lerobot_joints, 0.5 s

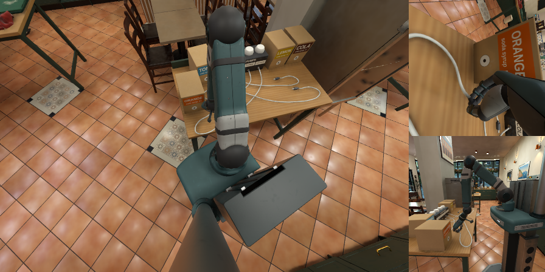R joints 22 42 138 -32 -53, 417 -160 858, -7 -49 -87, 91 32 -25, 12, tips 15 32 124, 23 58 125, 6 59 125. Torso joints 716. Base. Camera -10 144 1644, 34 -20 -92, -50 -87 0
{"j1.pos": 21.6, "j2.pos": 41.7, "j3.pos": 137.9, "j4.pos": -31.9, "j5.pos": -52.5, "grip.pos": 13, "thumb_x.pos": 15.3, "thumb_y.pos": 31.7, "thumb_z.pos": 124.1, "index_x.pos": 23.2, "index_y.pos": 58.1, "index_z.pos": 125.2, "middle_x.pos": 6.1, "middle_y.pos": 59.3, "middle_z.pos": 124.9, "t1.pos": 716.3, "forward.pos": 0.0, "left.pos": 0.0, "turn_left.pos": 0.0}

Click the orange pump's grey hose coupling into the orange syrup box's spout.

{"j1.pos": 12.7, "j2.pos": 39.9, "j3.pos": 135.9, "j4.pos": -17.3, "j5.pos": -73.1, "grip.pos": 0, "thumb_x.pos": 17.0, "thumb_y.pos": 47.8, "thumb_z.pos": 118.1, "index_x.pos": 21.7, "index_y.pos": 49.5, "index_z.pos": 122.2, "middle_x.pos": 6.3, "middle_y.pos": 50.9, "middle_z.pos": 121.9, "t1.pos": 716.4, "forward.pos": 0.0, "left.pos": 0.0, "turn_left.pos": 0.0}
